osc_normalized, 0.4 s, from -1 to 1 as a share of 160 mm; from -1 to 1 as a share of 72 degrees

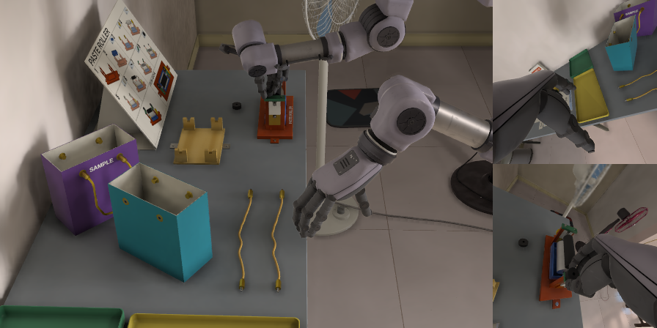R 355 -404 132, 0 0 -100, -68 -73 0, 19, tips 14 28 124, 22 63 125, 5 61 125, -12 43 55, -28 40 51. L 400 321 287, 0 0 -100, -100 0 0, 96, tips 15 12 123, 26 -105 124, 5 -106 125, -16 -106 122, -40 -102 103. Base. Camera 697 1204 1041, -14 -81 -57, -98 19 -3

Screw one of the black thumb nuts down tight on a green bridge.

[0.006, 0.002, 0.003, 0.000, 0.000, 0.053, 0.55, -0.012, -0.077, 0.019, 0.000, 0.038, 0.012, 0.000, 0.044, 0.019, 0.000, 0.000, 0.000, 0.000, 0.000, 0.000, 0.000, 0.000, 0.000, 0.000, 0.000, 0.000, -1.00, 0.000, 0.000, 0.000, 0.000, 0.000, 0.000, 0.000, 0.000, 0.000, 0.000, 0.000, 0.000, 0.000, 0.000, 0.000, 0.000, 0.000, 0.000]
